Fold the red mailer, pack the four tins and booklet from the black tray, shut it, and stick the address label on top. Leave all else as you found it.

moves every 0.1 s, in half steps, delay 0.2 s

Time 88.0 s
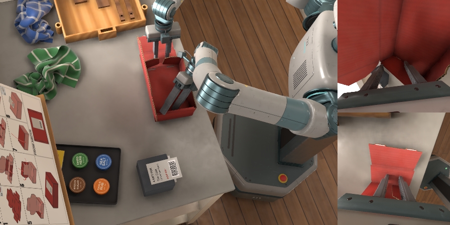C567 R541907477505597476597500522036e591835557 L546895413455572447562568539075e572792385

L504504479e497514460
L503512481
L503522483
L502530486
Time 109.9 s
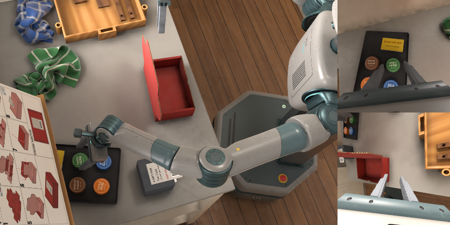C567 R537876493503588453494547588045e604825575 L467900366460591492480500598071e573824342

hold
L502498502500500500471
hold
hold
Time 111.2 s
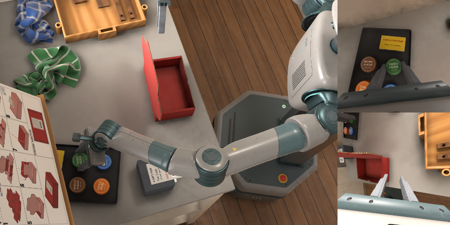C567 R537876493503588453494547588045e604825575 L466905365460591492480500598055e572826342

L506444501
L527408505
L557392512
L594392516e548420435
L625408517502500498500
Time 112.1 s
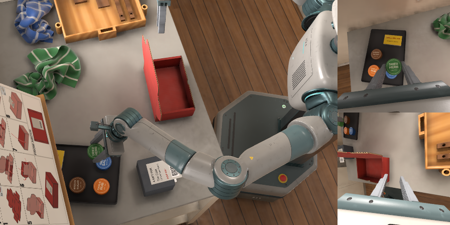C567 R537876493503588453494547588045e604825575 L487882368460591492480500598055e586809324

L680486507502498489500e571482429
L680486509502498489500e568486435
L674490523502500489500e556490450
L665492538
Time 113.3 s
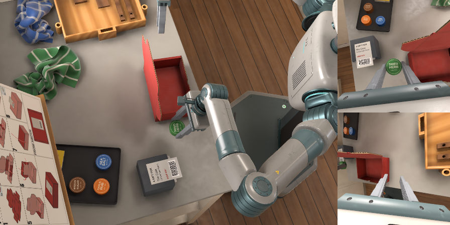C567 R537876493503588453494547588045e604825574 L554880399467594492479501598055e591797323

L496512643501502506500e428486646
L492510643499502506500
L494510643499502506500
L494510641499500506500
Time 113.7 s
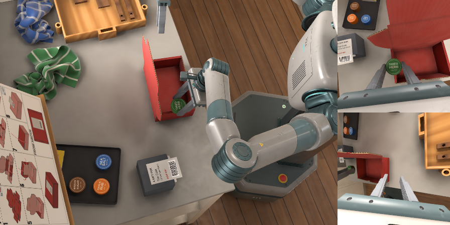C567 R537877493503588453494547588045e604825574 L553881419465593492479501598055e579793347

L494510641501500508500
L493510633e473506639
L496506596501502506500e483508600
L499502553e493502556
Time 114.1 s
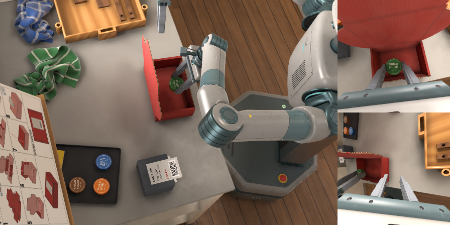C567 R537876493503588453494547588045e604825574 L552883442462592491478501598055e572794371

Le497506519
hold
L502498498
R502498498
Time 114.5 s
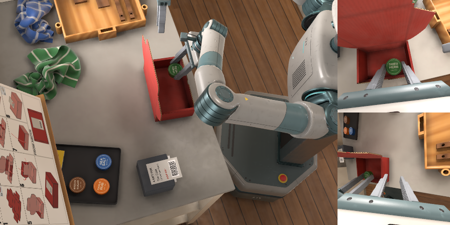C567 R537876493503588453494547588045e604825574 L551884452460591491479500598055e571794378

hold
hold
L501500496
hold
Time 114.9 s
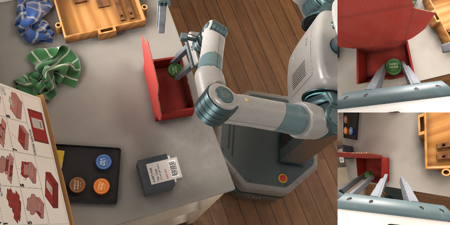C567 R537876493503588453494547588045e604825574 L551884452460591491479500598055e571794378

hold
hold
L502498498
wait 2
L500536500
L498572502
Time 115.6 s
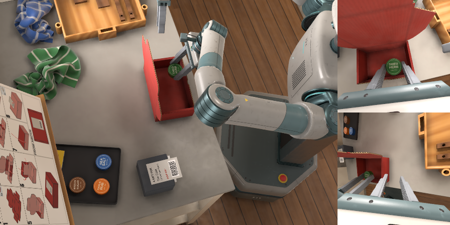C567 R537877493503588453494547588045e604825574 L551884452460591491479500598055e571794378

L499600504
L497598505
L500580502
L502558500
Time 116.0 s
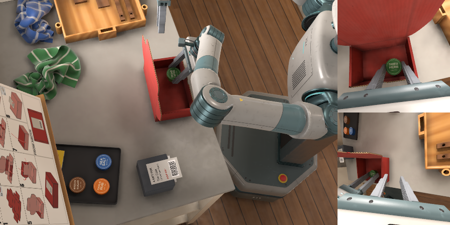C567 R537877493503588453494547588045e604825574 L550899452461591491479501598055e568803381

L504532499
hold
hold
L502500498
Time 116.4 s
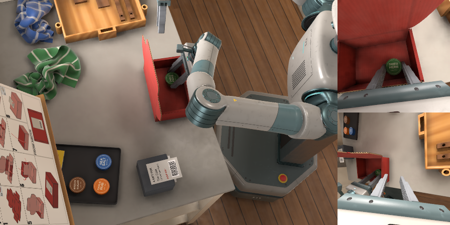C567 R537876493503588453494547588045e604825574 L551905453460591491479500598055e566808382

L502500498500498500500
hold
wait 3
L500494498500500500514
L502468498500500500507e505476495
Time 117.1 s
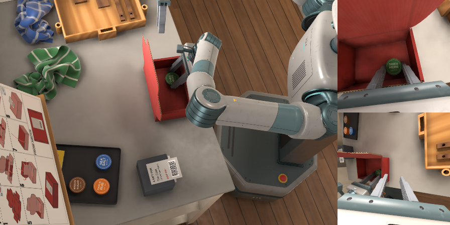C567 R537877493503588453494547588045e604825574 L551905453460591491478500598055e566808382

L501434496e512454488
L502400487e520436474
L505388473500500500507e525432455
L507402438502500498500e529440420
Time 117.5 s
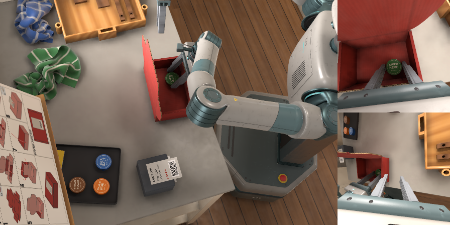C567 R537877493503588453494547588045e604824574 L550899452460591491478500598062e568802381

L509426397501500496500
L510454360501500494500
L512470337501500492500
L515480327501500492500e560504321
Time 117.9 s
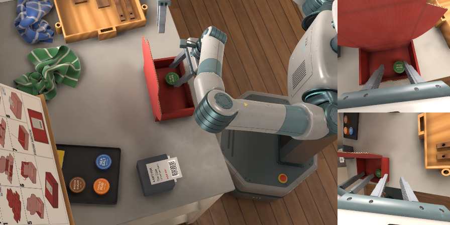C567 R537876493503588453494547588045e604825574 L551884442461592492479500598069e573794364

L516484325501500492500e574512319
L514484325501500492500e585522325
L506486326e595530331
L487486334501498494500e597538347
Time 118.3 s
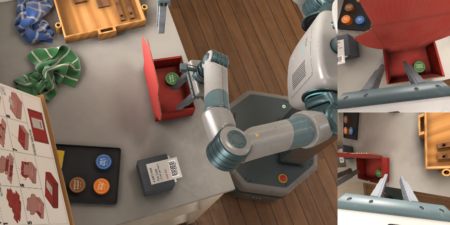C567 R537877493503588453494547588045e604825574 L553881415465593493479500598069e584795335

L466486339e595540370
L436488351499500496500e580542399
L409490363e559538429
L386496380498500500500e531534458
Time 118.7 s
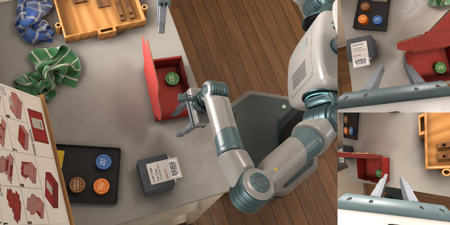C567 R537876493503588453494547588045e604825574 L550879388468595494479499598069e600801311

L368500395497500505500e507528483
L354504410497500507500e483522507
L344506421495500509500e466516524
L337508429496500511500e450516539
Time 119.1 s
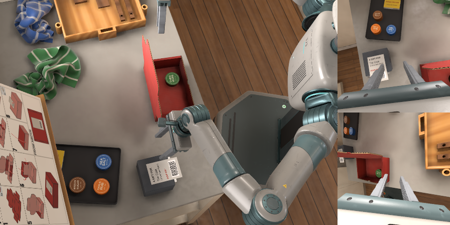C567 R537876493503588453494547588045e604825574 L532879369469595494479499598069e604806305

L336508431e443514548
L334510433498500511500
L336510435498500511503
L344522442498502511500
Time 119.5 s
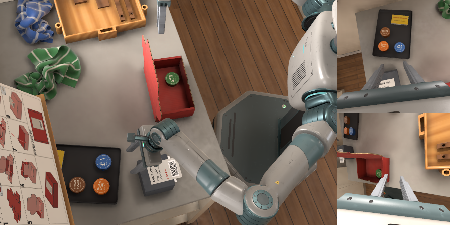C567 R537876493503588453494547588045e604825574 L506880356466594493480500598069e596808312

L353534448
L368556462497500507500
L386570473
L423558487
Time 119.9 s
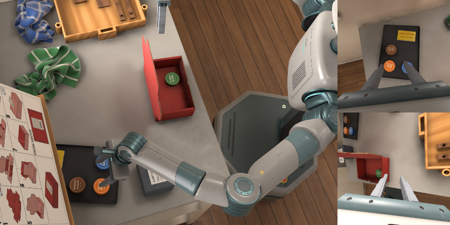C567 R537876493503588453494547588045e604825574 L481885346463592493480500598072e585815323

L459536497
L486510502
L499500504499500504500
hold
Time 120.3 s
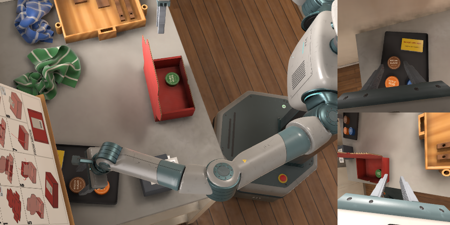C567 R537877493503588453494547588045e604825574 L469894343462592492480500598072e579821331

hold
hold
hold
hold
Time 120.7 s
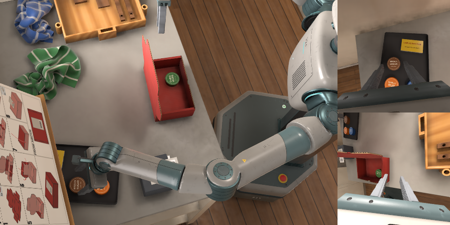C567 R537876493503588453494547588045e604825574 L469894344460591492480500598072e579821331

hold
L503496504
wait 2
L496516499
L489536496
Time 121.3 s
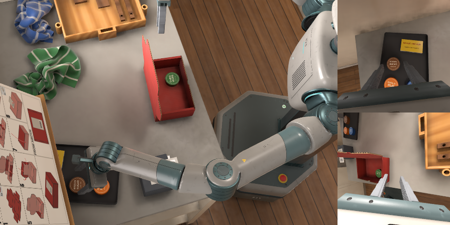C567 R537876493503588453494547588045e604825574 L469894344460591492480500598072e579821331

L487558494
L487564494
L491548497
hold
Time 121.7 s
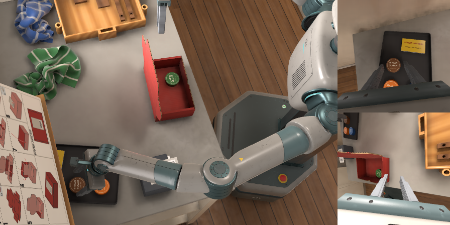C567 R537877493503588453494547588045e604825574 L466901343460591492480500598072e577826334

L500506500
L502500500500500500470
hold
hold
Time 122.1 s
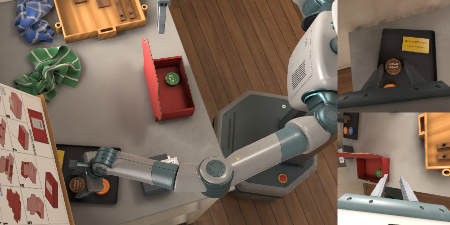C567 R537876493503588453494547588045e604825574 L466905343460591492480500598055e576828335

hold
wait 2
L502472502
L507444503
L530408507e520442476
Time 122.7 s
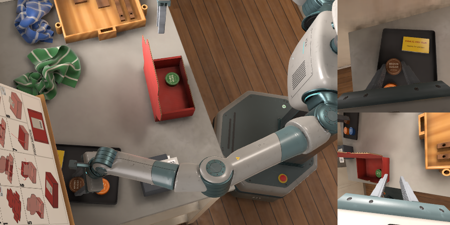C567 R537877493503588453494547588045e604825574 L465903343461592492480500598055e576828335

L561388512
L597388522
L628406535502500498500
L649436549501500496500
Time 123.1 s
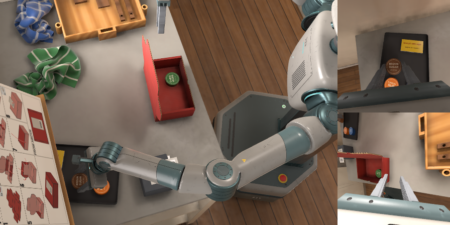C567 R537876493503588453494547588045e604824574 L472889344460591491480500598055e582817327

L661460561503500491500
L668478568502500489500e566470438
L670484570502500489500e558474449
L671486572502500489500e550480459
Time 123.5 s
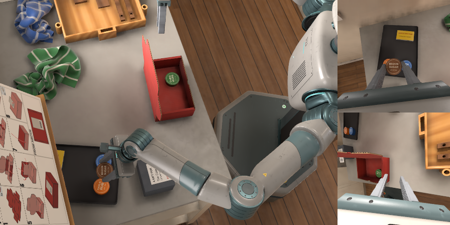C567 R537876493503588453494547588045e604825574 L500880354462592492480500598055e594809313

L671486574502500489500e543482466
L668488577502500489500e532486476
L663490583e522480488
L653494595501498494500e501476508
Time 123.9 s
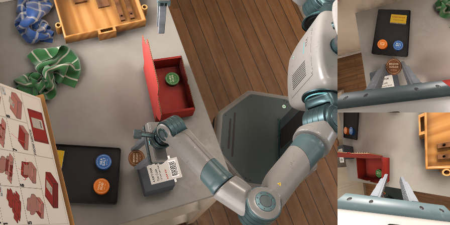C567 R537876493503588453494547588045e604825574 L523878365465594493480500598055e603806306

L639500610501498494500e477470532
L615504624e451464559
L590508635e431462583
L553510639500500500500e415462608
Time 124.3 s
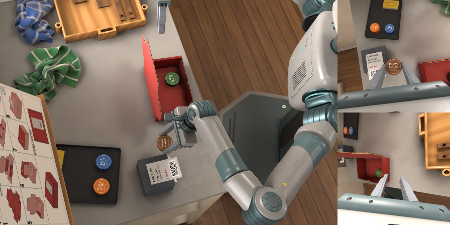C567 R537876493503588453494547588045e604825574 L545878381467594493479500598055e602802309

L521512643500500502500e410468623
L492512641501500504500
L476510642501500506500
L468510642499500506500
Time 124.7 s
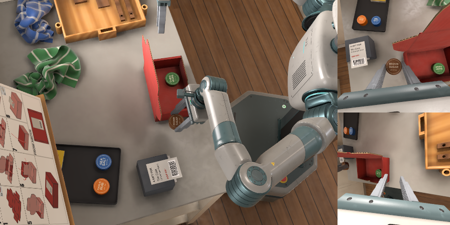C567 R537877493503588453494547588045e604825574 L551880403467594492478501598055e588796327

L464510642499502506500e432494644
L464510642499502508500e440500646
L461510641e450504645
L463510640501500508500
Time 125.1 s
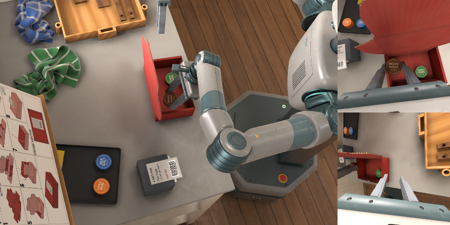C567 R537876493503588453494547588045e604825574 L544882429464593491479501598055e577794351

L464510632501500508500
L474506596
L487502553
hold
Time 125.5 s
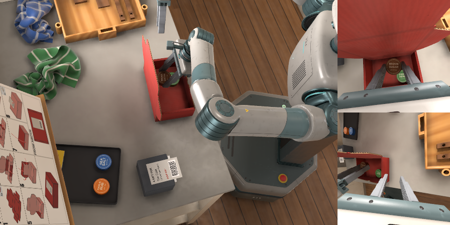C567 R537877493503588453494547588045e604824574 L539884447461592491478501598055e571796373

hold
hold
hold
hold
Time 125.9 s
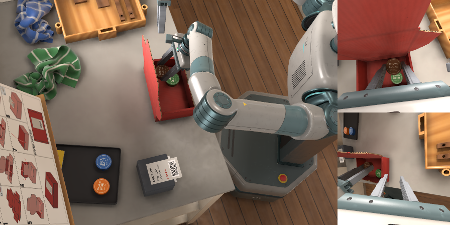C567 R537876493503588453494547588045e604824574 L539884449460591492479500598055e571796374

hold
L501500496
hold
hold
hold
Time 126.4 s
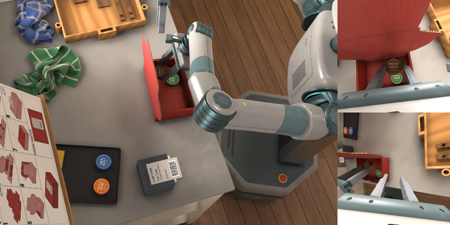C567 R537876493503588453494547588045e604825574 L538884449460591492479500598055e571796374

L502498498
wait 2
L496536499
L492572499
L488600502
L488600502e479562522
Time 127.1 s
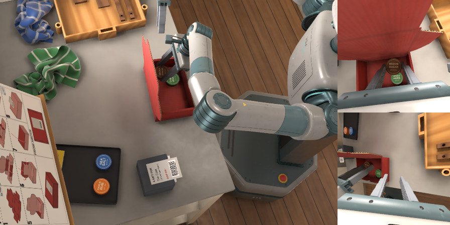C567 R537876493503588453494547588045e604825574 L538887449461591491479500598055e569799375

L494580501
L498556498
L502530498
L502516498
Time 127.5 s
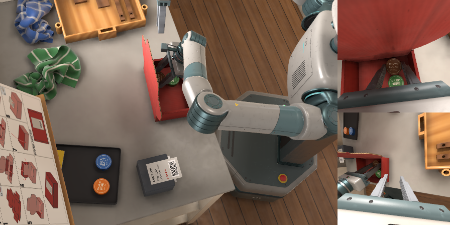C567 R537877493503588453494547588045e604824574 L536902450461591491478500598055e567807377

hold
hold
hold
L502496500500500500515
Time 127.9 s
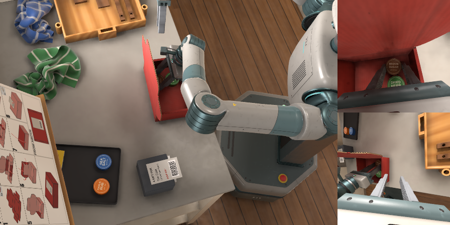C567 R537876493503588453494547588045e604824574 L536905450460591491479500598055e566809378

L504470499500500500507
L506436497500500500497
L513402492
L521390480
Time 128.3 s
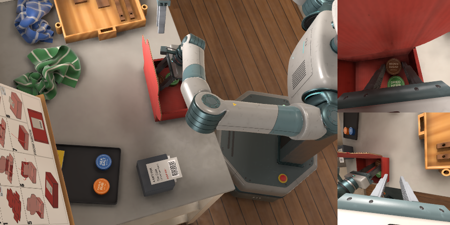C567 R537877493503588453494547588045e604825574 L536901450460591491479500598068e567806377

L530402450501500496500
L538426414503500491500
L546452378502500487500e538472370
L550470355504500485503e547488348
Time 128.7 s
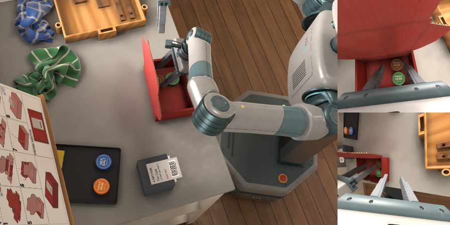C567 R537876493503588453494547588045e604825574 L540886444462592492479500598067e571797368

L554478342503500483500e559496336
L555484338503500481500e568508332
L555484336503500481500e579516336
L549486337503498481500e586524343
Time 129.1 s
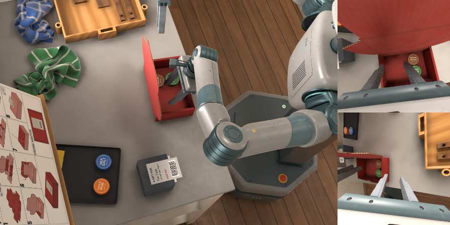C567 R537876493503588453494547588045e604825574 L548881420469595494479499598070e580795343

L529486341502498486500e590532354
L504488347500500488500e588536373
L467488356501500492500e576538400
L434490365499500494500e556536427
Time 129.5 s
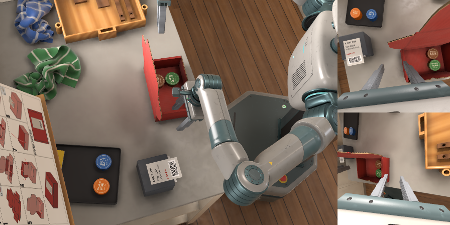C567 R537876493503588453494547588045e604825574 L553879394477597496479499598070e594799318

L403494385e529530458
L380500405e500524490
L360506431498500500500e471516521
L348512453e447514546
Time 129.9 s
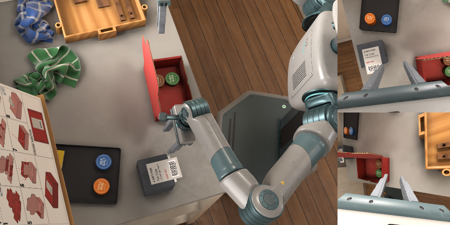C567 R537876493503588453494547588045e604825574 L537878373480598496479499598070e602805308

L339514471498502502500e428514567
L336520480e419518581
L341528483e418526587
L351540483e420536589
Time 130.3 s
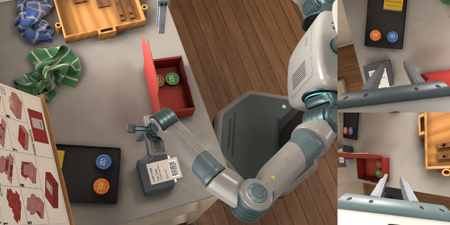C567 R537876493503588453494547588045e604825574 L515881368481598496480500598070e593807316

L371560484
L392574486
L431562490
L463538496
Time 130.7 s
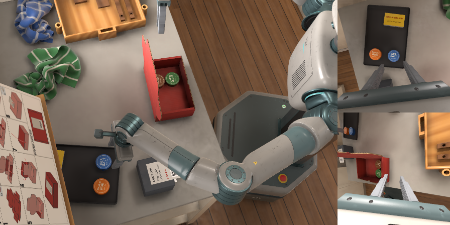C567 R537877493503588453494547588045e604824574 L491891364481598496480500598070e581813329

hold
hold
hold
hold
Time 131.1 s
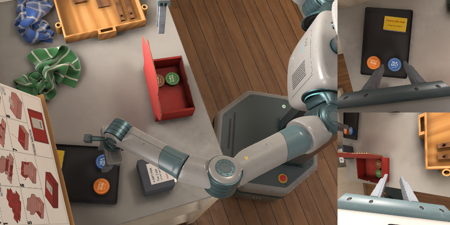C567 R537876493503588453494547588045e604824574 L488894364480598496480500598070e579816332

hold
hold
hold
hold
L502496502
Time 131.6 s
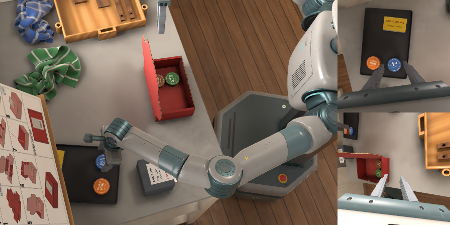C567 R537876493503588453494547588045e604824574 L488894364480598496480500598070e579816332

L503496504
hold
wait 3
L504518501
L505540503
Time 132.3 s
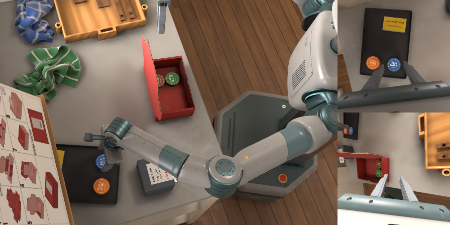C567 R537876493503588453494547588045e604824574 L488894365480598496480500598070e579816332

L505560503
L504564501
L502546502
hold
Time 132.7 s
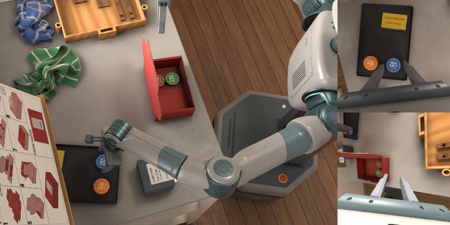C567 R537876493503588453494547588045e604824574 L488902365480598496480500598070e578820332

L502506500
L502500500500502500471
hold
L502498500500500500500
